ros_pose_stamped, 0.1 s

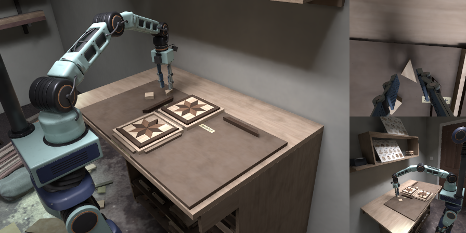R 639 276 70, -1 -2 -100, 32 -95 2, 41. Base. Camera -188 -957 736, 49 71 -50, 78 -61 -10
pose: {position: {x: 0.6392, y: 0.2765, z: 0.0699}, orientation: {x: 0.987, y: 0.161, z: -0.005, w: 0.010}}
gripper: {position: 0.0413}
base: {forward: 0.0000, left: 0.0000, turn_left: 0.000}

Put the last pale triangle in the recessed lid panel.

pose: {position: {x: 0.6413, y: 0.2769, z: 0.0702}, orientation: {x: 0.987, y: 0.161, z: -0.001, w: 0.008}}
base: {forward: -0.0001, left: 0.0000, turn_left: 0.000}
